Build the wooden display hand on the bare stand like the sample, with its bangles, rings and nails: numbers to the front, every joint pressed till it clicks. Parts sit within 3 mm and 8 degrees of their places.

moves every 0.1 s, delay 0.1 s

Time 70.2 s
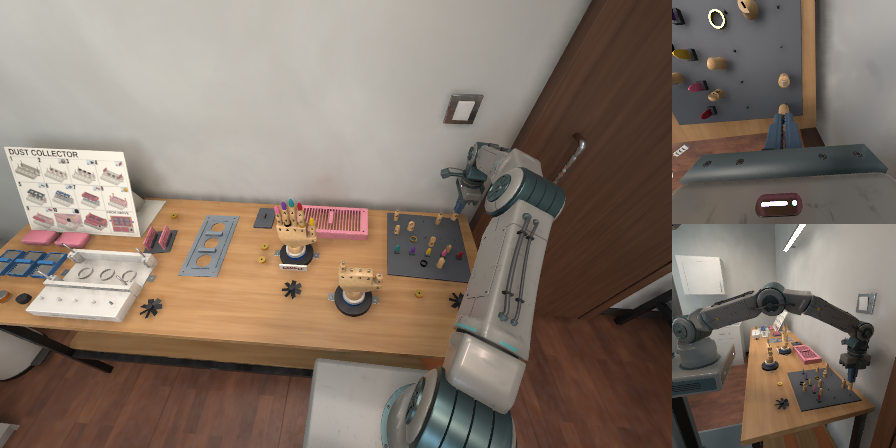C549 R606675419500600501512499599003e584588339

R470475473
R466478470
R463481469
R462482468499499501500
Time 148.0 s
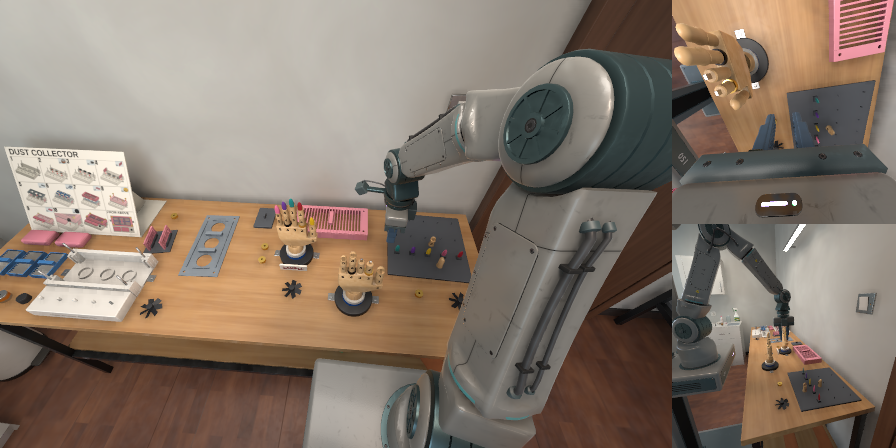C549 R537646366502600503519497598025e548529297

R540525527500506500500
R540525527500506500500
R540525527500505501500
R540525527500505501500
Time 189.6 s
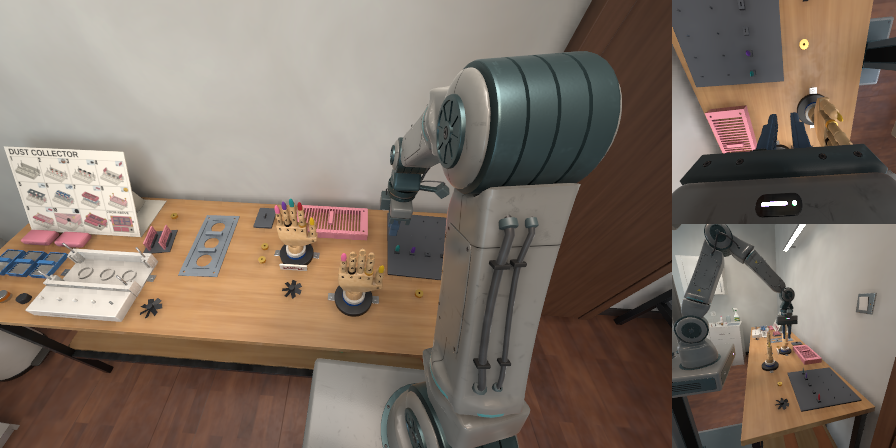C549 R539643370499600500490500400018e534530298

R540524526501501499500e516518533
R537528525
R533533522500501500500
R527540518
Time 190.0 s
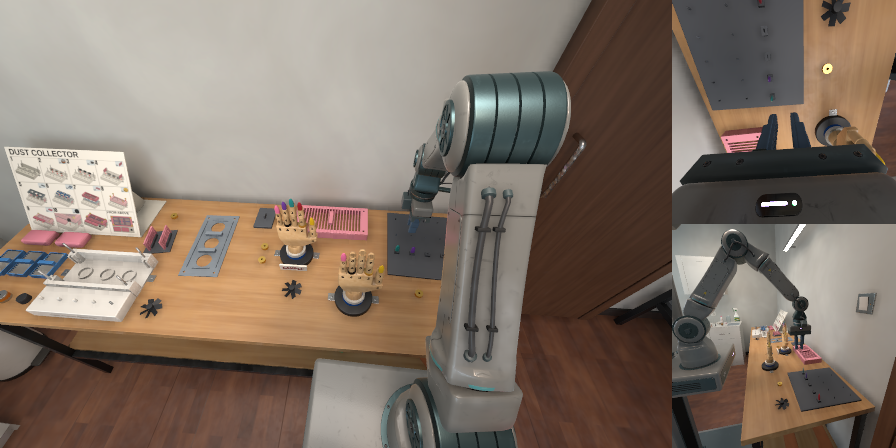C549 R555655381500600500489500401018e540538314

R521546514
R513545509
R507540505501501500500
R503531502
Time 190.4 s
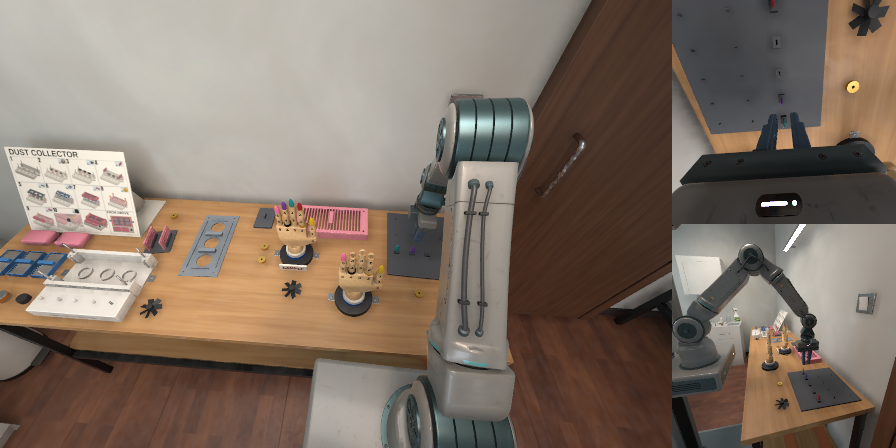C549 R563674386499600500489500401018e546550327

R502522501
R501513501
R500505500
hold
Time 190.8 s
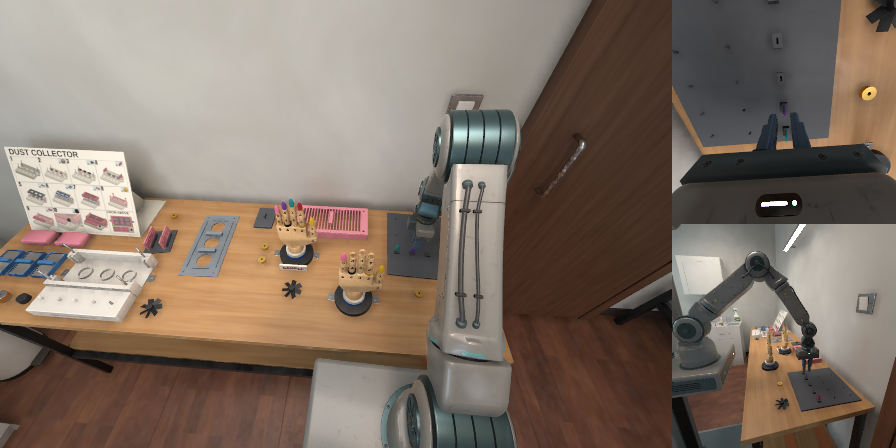C549 R564683387499600500488500401018e547556333

hold
hold
hold
R500507500
R500513500
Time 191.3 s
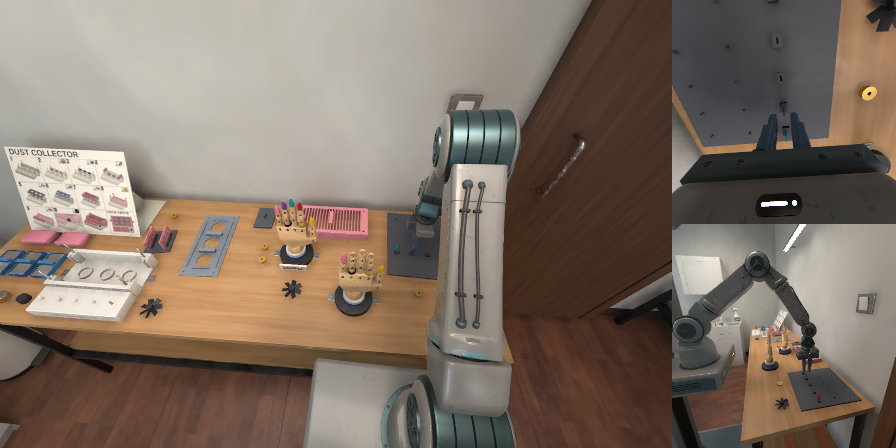C549 R564683387499600501488500401018e547556333

R500514500
R500510500
R500506500
R500505500
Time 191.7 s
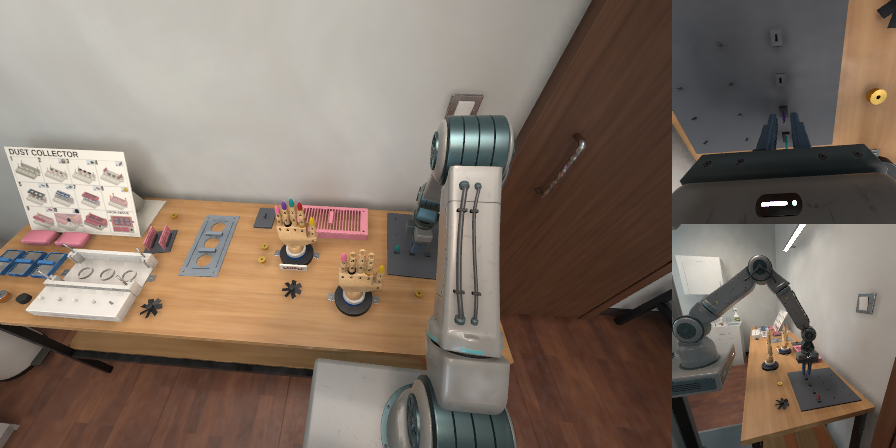C549 R564688387499600500488500401018e548559335

hold
hold
hold
R500500500500500500482
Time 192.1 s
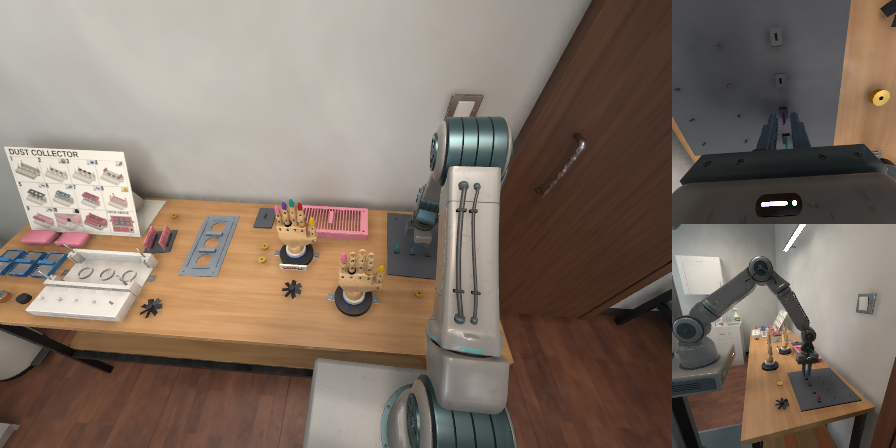C549 R564689387499600500488500401018e548560336

hold
hold
hold
R500497500
R500493500
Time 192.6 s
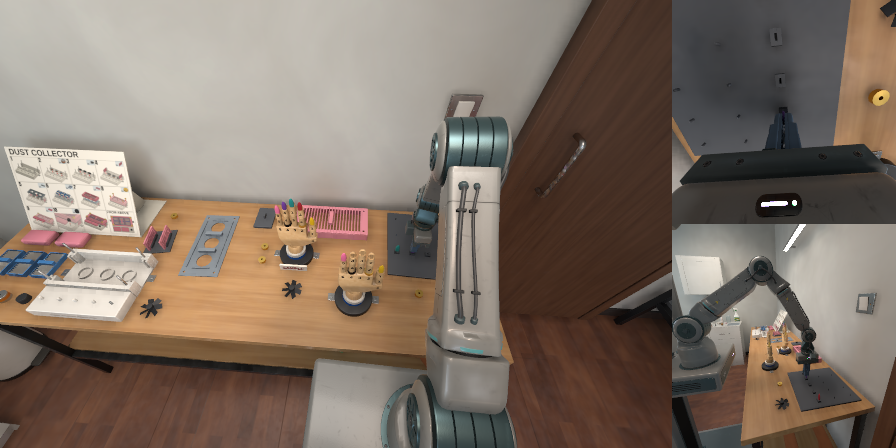C549 R564689387499600500488500401002e548560336

R500490500
R500490500
R500492500
hold
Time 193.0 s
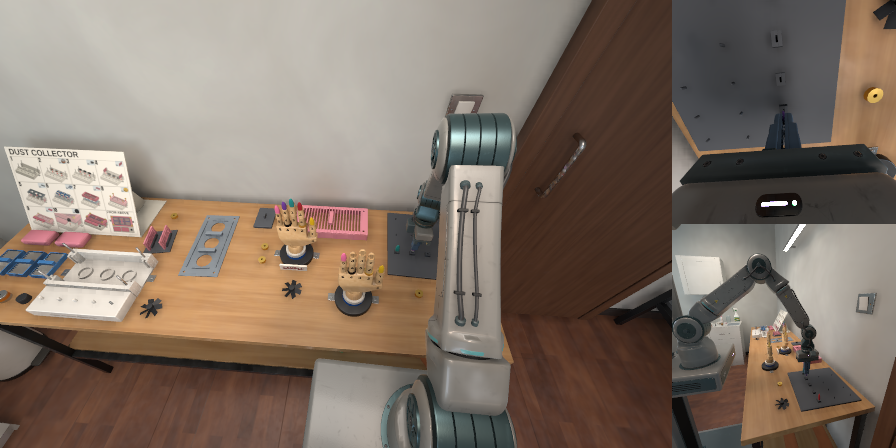C549 R564686387499600501488500401002e548558334

hold
hold
hold
hold
R499492499
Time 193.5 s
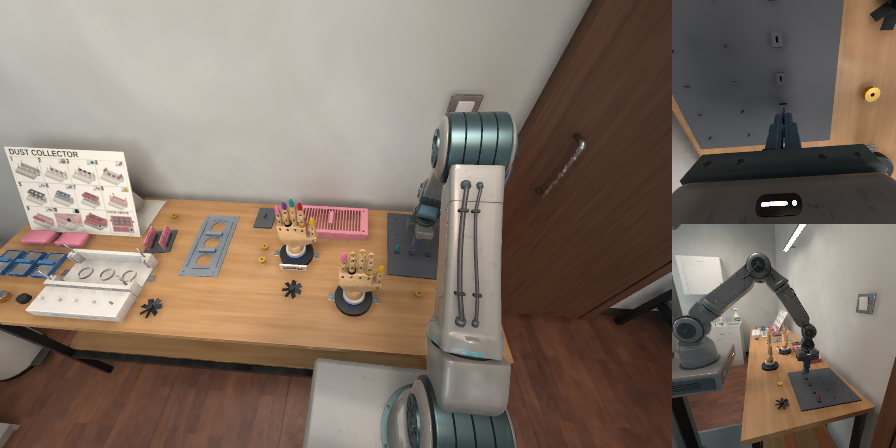C549 R564685387499600500488500401002e547557334

R496482497
R490472492
R484466487500499500500
R479464483
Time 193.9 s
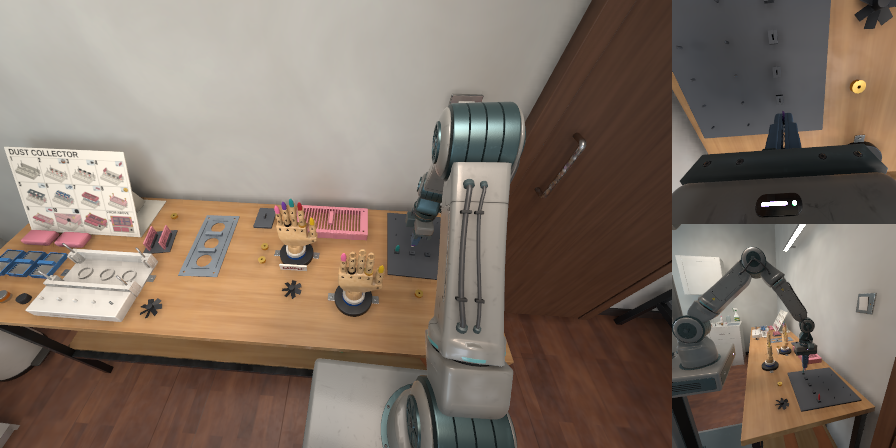C549 R561676384499600501488501401002e545552330

R474464481499499500500
R471465479499499500500
R471466478
R471467477500499500500
